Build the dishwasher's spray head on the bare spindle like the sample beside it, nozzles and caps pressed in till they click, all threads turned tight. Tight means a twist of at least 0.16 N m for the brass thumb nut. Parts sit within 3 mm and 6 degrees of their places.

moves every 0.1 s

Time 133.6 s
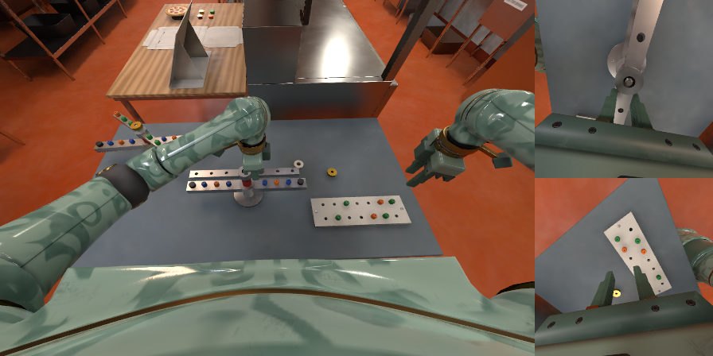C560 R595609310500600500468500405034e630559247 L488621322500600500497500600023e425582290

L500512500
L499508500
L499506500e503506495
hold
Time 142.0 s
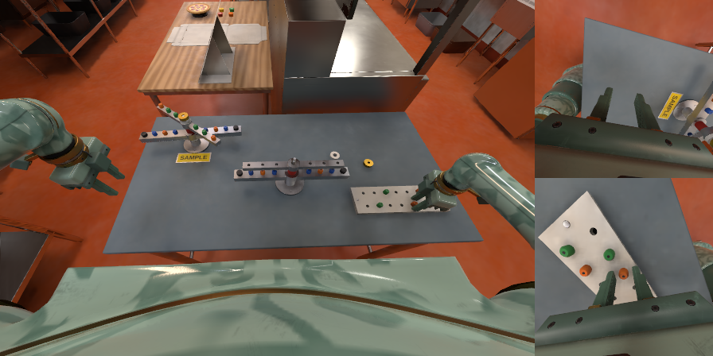C560 R624649307500600500468500405030e624575237 L396609306500600500498500600039e363558242

hold
hold
R500500499500500500470
hold
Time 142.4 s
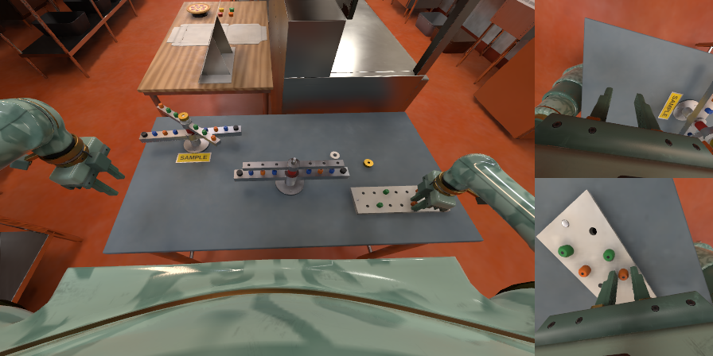C560 R624649307500600500468500405016e624576237 L396609306500600500498500600039e363558242

hold
R500499500
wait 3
R499489500
R496478500
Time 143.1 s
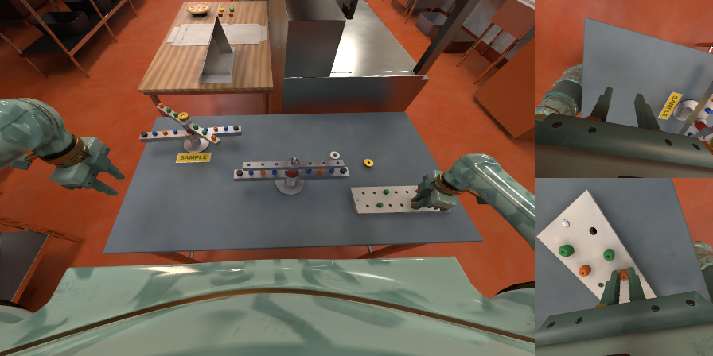C560 R624648307500600500468500405015e624575237 L396609306500600500498500600039e363558242

R479474500
R460475501500500500500e503494502
R450478502e499501507
R446482503500500500500e495506513
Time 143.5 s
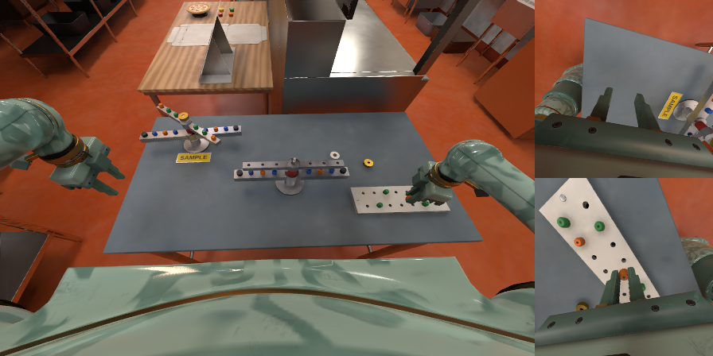C560 R610637308501600500468500405015e626571238 L396609306500600500498500600039e363558242

R445486504e491511518
R445487504500501500500e488514522
R444488505e485515525
R444488506500500500500e481516529
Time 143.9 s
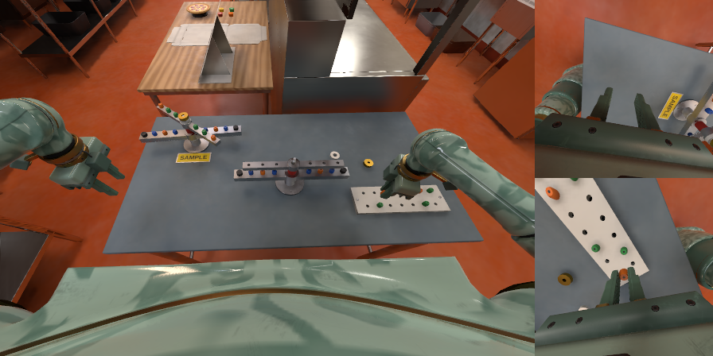C560 R586631310502600500468501405015e621577247 L396609306500600500498500600039e363557242

R445488506e478515532
R445489506500500500500e475514534
R445489507500500499500e472511537
R445489508e470508539
